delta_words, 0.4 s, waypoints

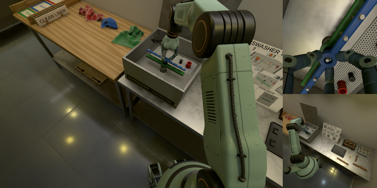R 146 564 602, -6 100 -3, 58 6 81, 25, tips 0 -24 146, 17 9 144, -16 8 145. Base. Head -8 58. Camera 736, 0 85 53, 100 0 0

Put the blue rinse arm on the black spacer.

R down 15 tipaway 0 close 15t500525486i487480489m509485493 B500500500
